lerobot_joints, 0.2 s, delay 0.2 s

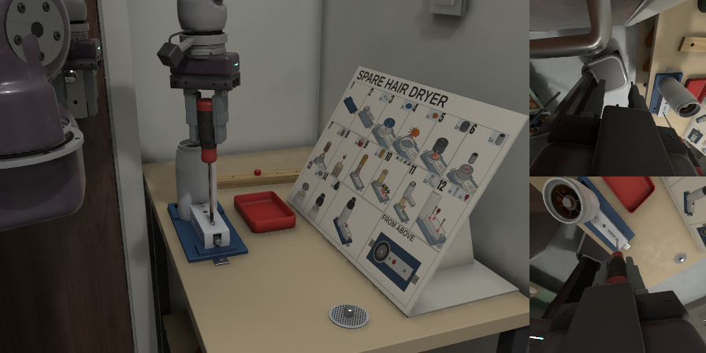R joints -30 19 22 108 -1 31 -10, 367 -14 200, 0 -1 -100, 65 -76 1, 30. L joints 22 -6 34 134 0 19 38, 251 267 202, -1 0 -100, 86 -51 0, 43. Torso joints 745. Base. Camera -19 -718 429, 54 77 -35, 82 -57 0
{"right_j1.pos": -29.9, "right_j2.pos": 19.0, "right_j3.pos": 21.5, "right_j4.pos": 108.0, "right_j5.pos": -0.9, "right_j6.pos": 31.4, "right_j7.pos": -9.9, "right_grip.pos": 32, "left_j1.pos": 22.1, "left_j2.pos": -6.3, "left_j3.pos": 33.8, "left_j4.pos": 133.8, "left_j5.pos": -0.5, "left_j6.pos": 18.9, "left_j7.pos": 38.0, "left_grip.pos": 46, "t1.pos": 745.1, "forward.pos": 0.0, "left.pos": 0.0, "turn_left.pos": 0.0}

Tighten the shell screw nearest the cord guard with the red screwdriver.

{"right_j1.pos": -29.7, "right_j2.pos": 18.7, "right_j3.pos": 21.9, "right_j4.pos": 108.2, "right_j5.pos": -1.3, "right_j6.pos": 30.6, "right_j7.pos": -64.2, "right_grip.pos": 0, "left_j1.pos": 22.1, "left_j2.pos": -6.3, "left_j3.pos": 33.8, "left_j4.pos": 133.8, "left_j5.pos": -0.5, "left_j6.pos": 18.9, "left_j7.pos": 38.0, "left_grip.pos": 46, "t1.pos": 745.2, "forward.pos": 0.0, "left.pos": -0.1, "turn_left.pos": 0.0}
